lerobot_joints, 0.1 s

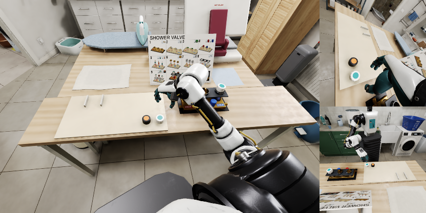R joints 10 37 130 46 -90 2, 435 -277 137, 0 0 -100, 90 43 0, 55, tips 15 12 124, 23 82 125, 6 82 125, -10 41 66, -21 39 60. Torso joints 335. Base. Camera 80 -42 630, 54 -32 -78, -48 -88 2
{"j1.pos": 9.6, "j2.pos": 36.5, "j3.pos": 129.5, "j4.pos": 45.9, "j5.pos": -90.0, "j6.pos": 1.9, "grip.pos": 57, "thumb_x.pos": 14.8, "thumb_y.pos": 11.8, "thumb_z.pos": 124.4, "index_x.pos": 23.4, "index_y.pos": 81.8, "index_z.pos": 125.4, "middle_x.pos": 6.1, "middle_y.pos": 82.1, "middle_z.pos": 125.2, "ring_x.pos": -9.8, "ring_y.pos": 40.5, "ring_z.pos": 65.7, "little_x.pos": -21.5, "little_y.pos": 39.2, "little_z.pos": 59.6, "t1.pos": 335.2, "forward.pos": 0.0, "left.pos": 0.0, "turn_left.pos": 0.0}

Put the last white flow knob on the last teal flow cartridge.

{"j1.pos": 6.6, "j2.pos": 23.2, "j3.pos": 128.0, "j4.pos": 33.2, "j5.pos": -91.5, "j6.pos": -4.4, "grip.pos": 58, "thumb_x.pos": 14.6, "thumb_y.pos": 11.5, "thumb_z.pos": 124.2, "index_x.pos": 23.4, "index_y.pos": 82.5, "index_z.pos": 125.3, "middle_x.pos": 6.1, "middle_y.pos": 82.0, "middle_z.pos": 125.2, "ring_x.pos": -9.9, "ring_y.pos": 40.6, "ring_z.pos": 65.3, "little_x.pos": -21.1, "little_y.pos": 39.3, "little_z.pos": 59.2, "t1.pos": 335.2, "forward.pos": 0.0, "left.pos": 0.0, "turn_left.pos": 0.0}
